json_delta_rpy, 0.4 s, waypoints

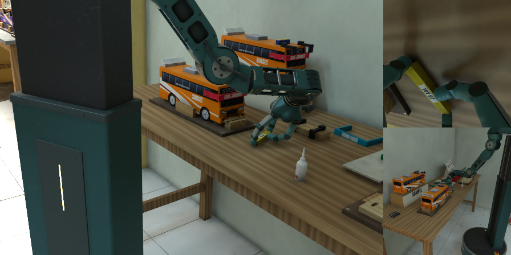R 458 -232 6, 3 31 -95, -90 -40 -15, 80, tips 0 -66 152, -10 -6 134, -59 34 152. Base. Camera -679 -536 481, 83 42 -36, 46 -89 3

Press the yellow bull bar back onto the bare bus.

{"arm": {"position": {"x": 0.5, "y": -0.7, "z": 4.9}, "rotation": {"roll": -1.5, "pitch": -0.3, "yaw": 0.8}, "grip": 0.44, "thumb": {"thumb_x": 0.0, "thumb_y": 5.9, "thumb_z": 3.2}, "index": {"index_x": 1.0, "index_y": 0.5, "index_z": 0.7}, "middle": {"middle_x": 13.8, "middle_y": -8.3, "middle_z": 1.8}}}
